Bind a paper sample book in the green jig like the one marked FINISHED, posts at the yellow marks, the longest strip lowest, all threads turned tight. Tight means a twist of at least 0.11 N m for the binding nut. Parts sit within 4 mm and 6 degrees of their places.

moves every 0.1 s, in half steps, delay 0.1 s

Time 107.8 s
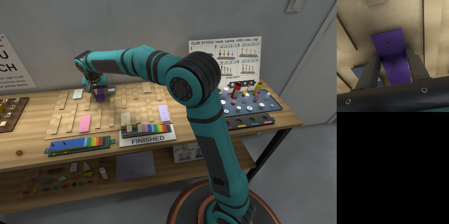C545 R411663442496598517402500480043

R498458477500512500500
R491436443502530500500
R484428408502548500500
R478434378500564500500
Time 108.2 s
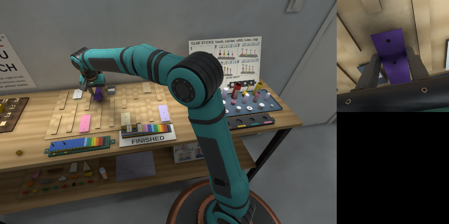C545 R410656436498598517400500491043

R475446363500572500500
R471464353498578500500
R470476349498580498500
R470488346498582499500
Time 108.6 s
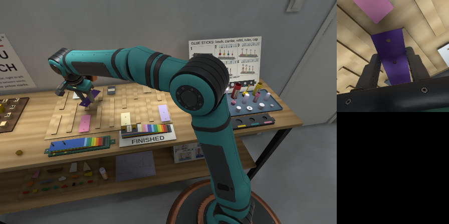C545 R406648413505598517405499533043

R471494345497584499500
R472498344498584501500
R472500344498584501500
R471506345500582500500
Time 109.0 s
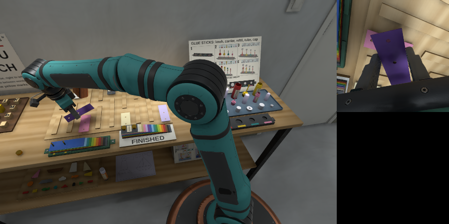C545 R400647387512598513432499574043

R472512351498578499500
R477518372498568499500
R483520401497554501500
R489516441497532501500
